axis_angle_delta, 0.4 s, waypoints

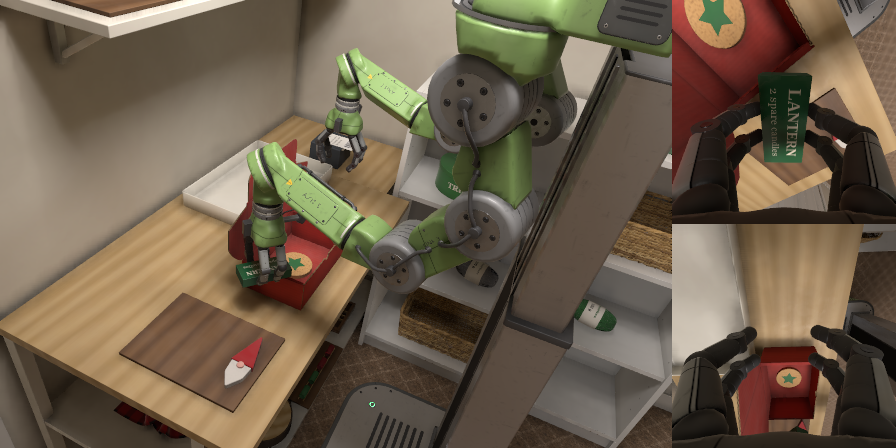R 427 -292 202, 0 0 -100, -100 2 0, 59, tips 18 -38 147, 18 38 146, -18 38 146, -18 -38 146. L 421 115 126, 0 1 -100, -76 65 0, 45, tips 18 30 146, 18 -31 146, -18 -30 146, -18 30 146. Base. Camera 43 831 854, 25 -77 -59, -91 -39 13

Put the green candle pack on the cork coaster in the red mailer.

right position: 0.0 0.0 0.0; rotation: 0.15 -0.46 -0.87 0.2; gripper: 6.0; thumb: 0.0 0.0 0.0; index: 0.0 0.0 0.0; middle: 0.0 0.0 0.0; ring: 0.0 0.0 0.0
left position: 0.0 -12.0 -0.7; rotation: -0.02 0.01 -1.00 26.2; gripper: 3.0; thumb: 0.0 -0.7 -0.2; index: 0.0 1.1 -0.2; middle: 0.0 1.1 -0.2; ring: 0.0 -1.1 -0.2
base: 0.0 0.0 0.0
